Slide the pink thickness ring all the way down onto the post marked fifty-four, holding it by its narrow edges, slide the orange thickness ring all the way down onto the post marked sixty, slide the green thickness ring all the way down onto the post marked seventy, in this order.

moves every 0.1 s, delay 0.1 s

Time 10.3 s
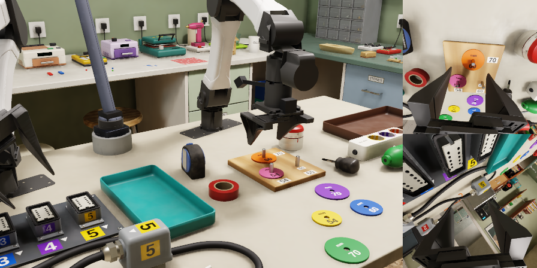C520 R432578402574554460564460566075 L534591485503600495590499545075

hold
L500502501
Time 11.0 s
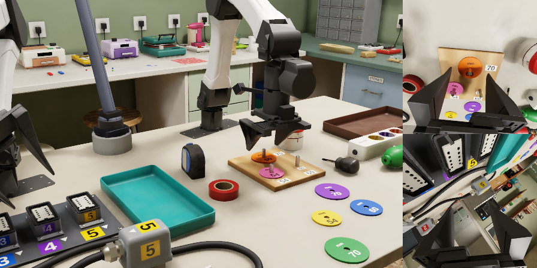C520 R432578402574554460564460566075 L535596487503600495589499546075

L501515500
L500513500500500500500
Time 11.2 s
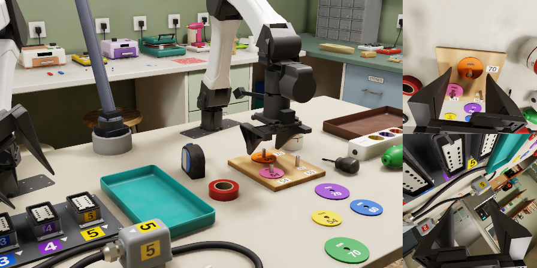C520 R432578402574554460564460566075 L535599486504600494589499546075

L501511500
L501507501
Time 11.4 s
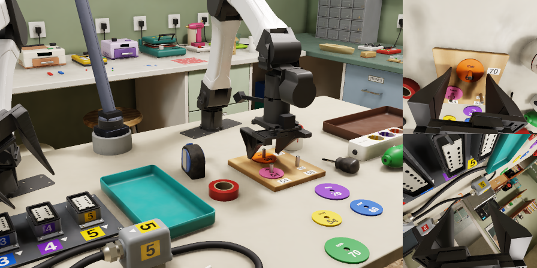C520 R432578402574554460564460566075 L535601486504600494589499546075

hold
hold
